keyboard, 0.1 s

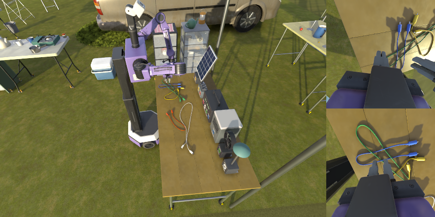R 5 1070 1317, 1 97 24, 100 0 -4, 19. L 62 1066 1459, 10 95 -30, -24 -26 -93, 2. Base. Camera 1154, -3 75 66, 100 4 0

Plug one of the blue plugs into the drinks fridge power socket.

R> a13 f1 k1 q7 L> a18 f5 s2 k1 e3 j2 z4
